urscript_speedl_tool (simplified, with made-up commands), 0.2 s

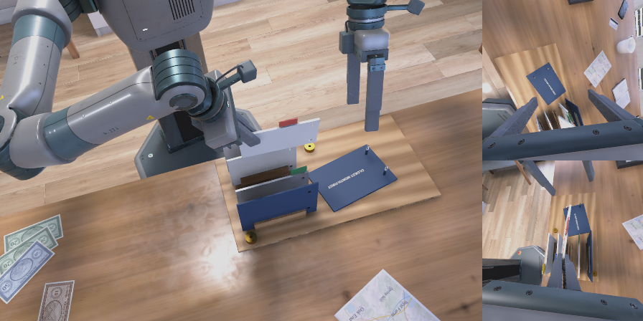R -49 643 516, 33 90 28, 17 24 -96, 4. L 174 646 570, 0 91 -42, 6 -42 -90, 128. Base. Camera 868, -9 81 58, 99 11 0

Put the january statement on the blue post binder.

right: speedl(in_tool([0.086, -0.010, 0.002, 0.54, 0.12, 0.45]), a=5)
right: rq_move(255)
left: speedl(in_tool([-0.043, 0.064, -0.136, -0.40, -0.11, 0.36]), a=5)
left: rq_move(0)
set_base([0.000, 0.000, 0.00])
